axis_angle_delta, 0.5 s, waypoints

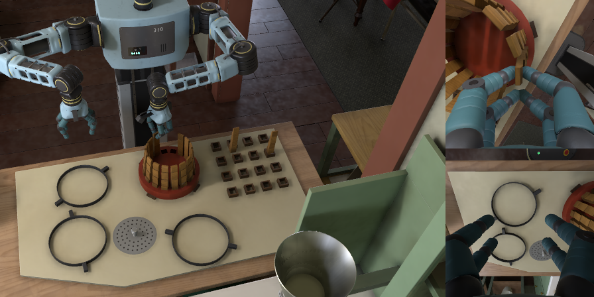R 393 -292 1139, 0 0 -100, 0 100 0, 65, tips 19 -40 131, 19 40 131, -19 40 131, -19 -40 131. L 367 -13 1029, 3 2 -100, -92 -38 -4, 1, tips 19 8 129, 19 -9 130, -19 -5 130, -19 4 131. Base. Camera 1637 -260 2455, -61 24 -76, 28 96 7

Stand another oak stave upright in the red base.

right rotation: -0.70 -0.71 -0.08 0.1; gripper: 6.4; thumb: 0.0 0.0 0.0; index: 0.0 0.0 0.0; middle: 0.0 0.0 0.0; ring: 0.0 0.0 0.0
left position: 0.0 0.1 -1.0; rotation: -0.70 -0.71 -0.02 0.1; gripper: 1.0; thumb: 0.0 0.5 0.0; index: 0.0 -0.5 0.0; middle: 0.0 -0.5 0.0; ring: 0.0 0.5 0.0
base: 0.0 0.0 0.0
